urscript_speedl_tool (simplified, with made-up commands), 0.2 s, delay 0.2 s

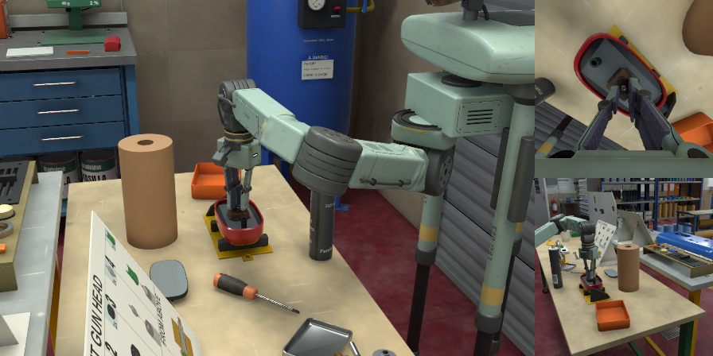R -59 593 1256, 0 100 0, -84 0 54, 15. Base. Camera 690, 0 39 92, 100 -1 0

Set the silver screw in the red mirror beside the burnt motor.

speedl(in_tool([0.006, -0.007, 0.002, 0.00, -0.01, 1.58]), a=5)
rq_move(222)
set_base([0.000, 0.000, 0.00])
